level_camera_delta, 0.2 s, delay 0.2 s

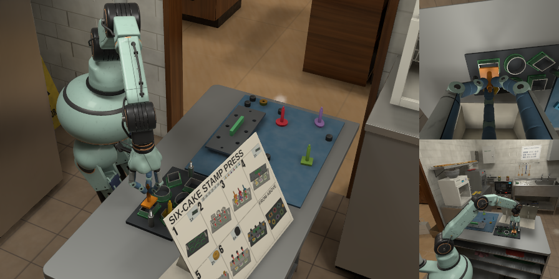R -157 1102 1202, 3 100 0, 88 -3 47, 6, tips 0 -11 145, 11 6 146, -9 5 145. Base. Camera 1211, 1 61 79, 100 -2 0

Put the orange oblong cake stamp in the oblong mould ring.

R500509500500498499494t500511494i485490490m514495492
